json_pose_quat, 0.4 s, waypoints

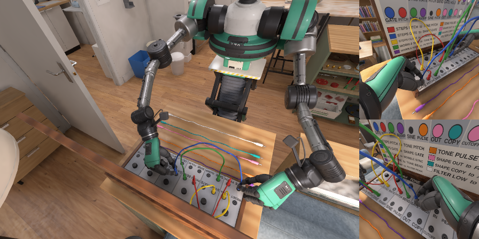R 677 -35 91, -14 59 -80, 98 18 -4, 0, tips 13 36 125, 16 57 125, 7 44 66, -10 42 59, -22 41 54. L 631 193 97, -14 -63 -76, -97 23 -1, 0, tips 15 -37 125, 16 -55 126, 6 -43 74, -10 -40 66, -22 -39 59. Base. Camera 877 145 635, -57 -37 -73, -46 88 -8
{"right": {"position": [0.677, -0.035, 0.091], "rotation": [0.257, -0.610, -0.725, -0.190], "gripper": 0.000, "thumb": [0.013, 0.036, 0.125], "index": [0.016, 0.057, 0.125], "middle": [0.007, 0.044, 0.066], "ring": [-0.010, 0.042, 0.059], "little": [-0.022, 0.041, 0.054]}, "left": {"position": [0.631, 0.193, 0.097], "rotation": [0.266, 0.581, -0.738, 0.217], "gripper": 0.000, "thumb": [0.015, -0.037, 0.125], "index": [0.016, -0.055, 0.126], "middle": [0.006, -0.043, 0.074], "ring": [-0.010, -0.040, 0.066], "little": [-0.022, -0.039, 0.059]}, "base": [0.000, 0.000, 0.000]}

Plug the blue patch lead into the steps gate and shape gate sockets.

{"right": {"position": [0.678, -0.035, 0.090], "thumb": [0.013, 0.042, 0.123], "index": [0.017, 0.051, 0.123], "middle": [0.007, 0.044, 0.065], "little": [-0.021, 0.041, 0.053]}, "left": {"position": [0.631, 0.193, 0.083], "rotation": [0.268, 0.579, -0.740, 0.212], "thumb": [0.016, -0.049, 0.121], "index": [0.019, -0.044, 0.121], "middle": [0.006, -0.044, 0.069], "ring": [-0.010, -0.040, 0.061], "little": [-0.020, -0.040, 0.056]}}
